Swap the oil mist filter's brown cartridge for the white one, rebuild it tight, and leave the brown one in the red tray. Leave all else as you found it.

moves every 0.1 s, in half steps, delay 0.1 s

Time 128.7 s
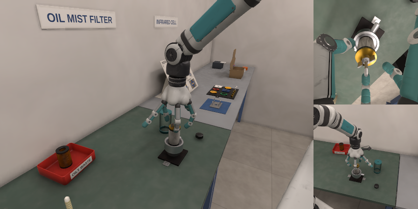C524 R519582400501600500560499420070t500457647i611464631m525535647r475535647l389464631e579460343

hold
Rt500503499m499498500r501499500l498499498
R501498501499502501500t500506499m497496500r503496500
Rt500509500m495493500r505493500
R503498500501502501500t500511500m494492500r506491500
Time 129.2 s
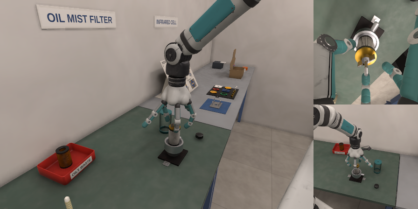C524 R519582400500600499559499419064t500461646i611464630m524532647r476533647l388464630e580460344

Rt500511500m493491500r507491500
R503498500500502500500t500511500m493490500r507491500
R503498500500504500500t500511500m493490500r507491500
R503498500500504500500t500511500m493490500r507490500
R503498500500506500500t500505500r507491500
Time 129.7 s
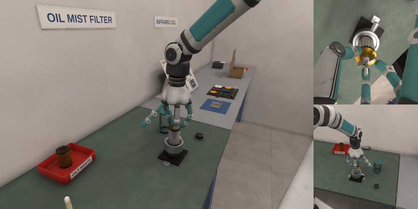C524 R519582400500600500557500418030t500478647i612464630m514519647r486519647l388464630e580460343

R503498500500514500500t500505500m496495500r503495500
R503498500500548500500t500502499i501499499m499498499r501498499
R503498500500584500500t500506498i500500499m497496498r502497498l501500500
R503498500500598500500t500501500i501500499m499498500r501498500l499500499
R503498500500602500500t500501499m499498499r501498499l499500499
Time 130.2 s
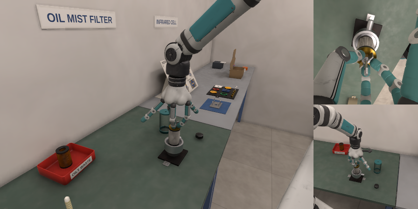C524 R519582400500600500515500401014t500486646i611464631m509512646r491513646l390464631e580460343

R503498500500602500500t500504497i498501502m497497497r502494497l499500499
R501500501500602500500t500509495i494502505m494494495r503491495l503501503
R501500501500602500500r502490495l506502505
R501498501500596500500i494502505m496496497r500490495l506502505
R503498500500560500500t500505497i494502505m497497498r499492497l505502504
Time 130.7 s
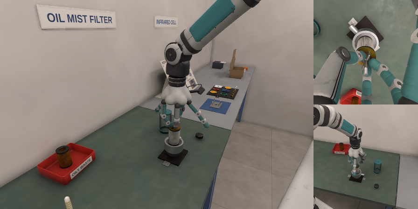C524 R519582400500600500427500432012t500487645i607465634m508511645r494513646l394466636e580460343

Rt500503499i494502505m498499499r498494498l502501502
Ri494502504l499500499
Ri498500501r497493498l498499498
R501498501501506501500
R501498501501538501500
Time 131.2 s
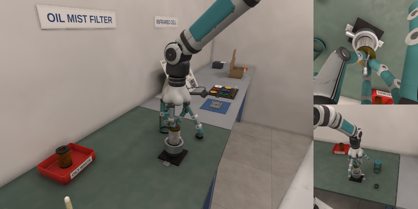C524 R519582400500600500416500446013t500486646i600468639m508511645r493513646l398467639e580460343

R504498501500572500500m499499500l496498497
R504498501500586500500
R503500503500588500500
R504500501499590501500
R504498501501584501500t501505497m498498498
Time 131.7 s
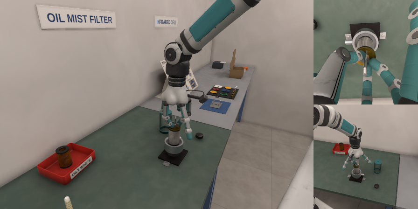C524 R518582399500600500401500512013t500485646i601467639m509511646r495515646l395466636e580460343

R504498501500552500500i499501500m497497498r499493498
Ri497501502l500501500
R504498501500504500500t500506496i496501502m496497497r498491497l502501501
Rt500507496i495502503m495496497r498490497l502501502
Rt500508496i494502503l505502504
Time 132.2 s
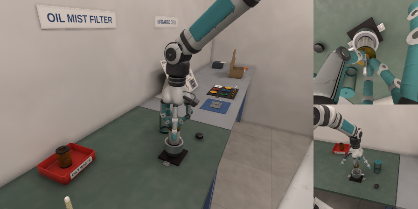C524 R519582400500600500409500542013t500485646i597468641m509509645r497515646l397467637e580460343

R503498500500506500500i495502503m495496497r498490497l506502504
R503498500500526500500i495501503l504501502
R503498500500548500500
R504500498501558501500i497501501r496490497l503501502
R504500498500556503500r495489497l506502503
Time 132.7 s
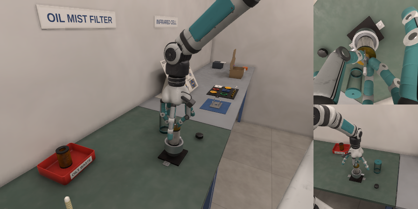C524 R519582400500600500422500563013t500485646i591470645m509508645r499515645l402468640e580460343

R504498498499534501500
Rt500505497i502500499m496500499r491491499l502501501
R503500500500504500500t500504498i506498497l498499499
Ri508497496l495498497
Ri508497496r494492499l495498497
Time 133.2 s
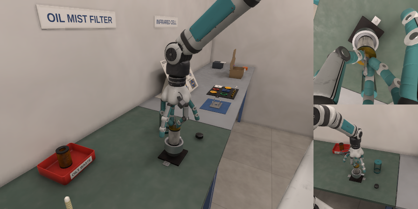C524 R519582400500600500436500577014t500485646i592470643m510508645r499516645l406469643e580460343

Rm497500499r496494499
Rt500494503i501500500m503509504r491502504l499500500
Rt500471508i495502503m517528509r476521509l505502503
Rt500449507i490504505m529545507r465540508l510503505
Rt500437497i489504505m535551499r459547500l511504505
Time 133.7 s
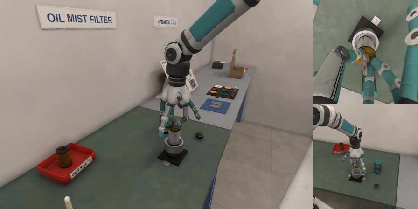C524 R518582400500600500437500577047t500466653i596469642m519525652r488527651l405469642e580460343

R503498500t500460495m526536495r468536494
Rt500476494i496501502m517523493r479522493
Rt500490497m508511495r489510495
Rt500493497
R503492500t500504499i497501501m500501499r499500499l503501501
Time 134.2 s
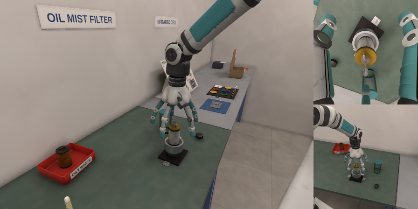C524 R519582400500600500437500578158t500411648i586472646m552571647r448572647l414472646e580460343

R503468500t500510499i494502500m497497499r502497499l506502500
R503444500500496500500t500513500i492503500m495494500r504494500l509503500
R504432504501480501500t500510500i491503500m495492500r506492500l509503500
R503432511503460503500t500507500i491503500m495492500r506492500l509503500
R503450527507438504500i490503500m494492500r506492500l510503500
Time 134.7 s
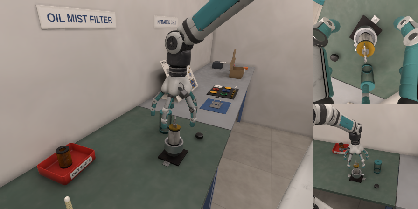C524 R519570400499600501429499570140t500425647i576476647m547564647r453564647l424476647e585457339

R502472542513420506500t500503500i490503500m494491500r506492500l511503500
R502490551516414506500t500504500i490503500m493491500r507491500l511503500
R502498551520414505500t500506500i490503500m493491500r507491500l511503500
R504504549524416503500t500507500i490503500m493491500r507491500l511504500
R504508549527416503500t500507500i490503500m494491500r506491500l511504500
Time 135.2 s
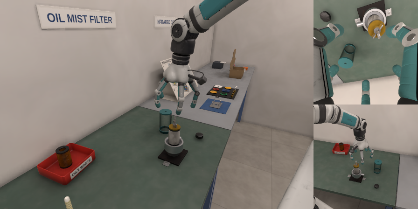C524 R518565413490599511401490500113t500432647i561480647m537551647r463551647l441480647e587457340

R504514547530416500500t500508500i489503500m494491500r506491500l511504500
R504518547532418494500t500508500i489504500m494491500r506491500l510503500
R502520545535420491500t500508500i495502500m497496500r503496500l505501500
R502522542535420488500t500509500i496502500m497496500r503496500l503501500
R503524541535420486500t500506500i497501500
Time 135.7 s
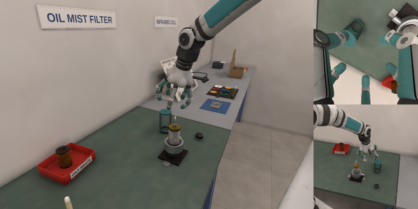C524 R518570427478594527431504428087t500445647i548485647m529540647r471540647l454485647e586458343

R503524541537422483500t500505500
R503526538534426480500t500502499i497501499m498498499r502498499l503501499
R504526534531432477500t500505499i492502498m495494498r505494498l508503498
R504520525523450483500t500503500i500500499m500501500r500501500l501500500
R501510514515470489500i502499501m501502501r499502501l498499501
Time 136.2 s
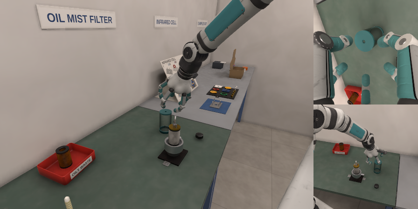C524 R518577438472588538495538408074t500452646i541487646m525535646r475535646l459487646e584461349

R503504506507486495500i504499501
R503500500m501501500r499501500
Rl499500500
hold
R500498503499500499500
